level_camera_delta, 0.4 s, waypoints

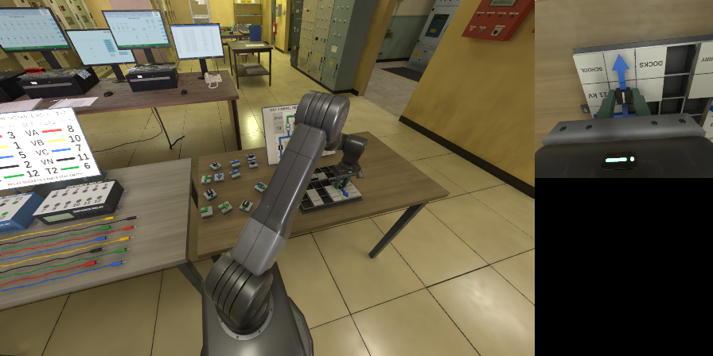R 349 628 611, 0 100 0, -97 0 -25, 31. Base. Head -16 43. Camera 1469, 0 69 73, 100 0 0

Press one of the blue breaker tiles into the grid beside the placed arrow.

R494470496500500500501 B500500500
